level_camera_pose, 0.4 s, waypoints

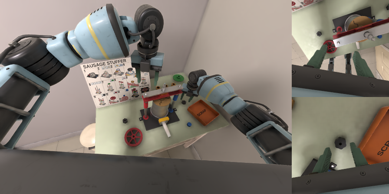R 292 561 444, -1 100 0, 92 1 -39, 46. L 6 284 326, 0 100 -1, 97 0 -23, 63. Base. Camera 616, 0 77 64, 100 0 0
R573640361499600500592501461046 L502571332500600499597500477063 B500500500

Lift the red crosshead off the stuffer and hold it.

L515571335500600499564499423063
